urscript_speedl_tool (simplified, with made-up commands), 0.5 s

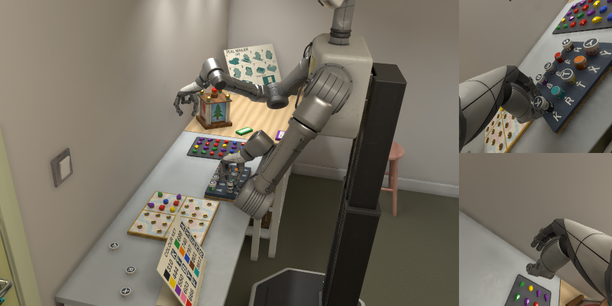R -158 738 1748, 0 100 0, -98 0 19, 39, tips 14 23 134, 25 78 135, 7 78 136, -11 44 71. L 42 908 1464, -8 99 -9, 86 2 -51, 23, tips 15 -29 134, 26 -69 136, 8 -67 136, -11 -47 60. Base. Camera 990, 2 47 88, 100 -4 0

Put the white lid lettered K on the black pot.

right: speedl(in_tool([0.000, 0.000, 0.000, 0.00, 0.00, 0.00]), a=5)
right: rq_move(158)
right: set_thumb([0.000, 0.000, 0.000])
right: set_index([0.000, 0.000, 0.000])
right: set_middle([0.000, 0.000, 0.000])
right: set_ring([0.000, 0.000, 0.000])
left: speedl(in_tool([0.004, 0.000, 0.034, 0.00, 0.00, 0.00]), a=5)
left: rq_move(197)
left: set_thumb([0.001, 0.039, 0.010])
left: set_index([0.003, -0.022, 0.006])
left: set_middle([0.001, -0.021, 0.008])
left: set_ring([0.000, 0.000, 0.000])
set_base([0.000, 0.000, 0.000])
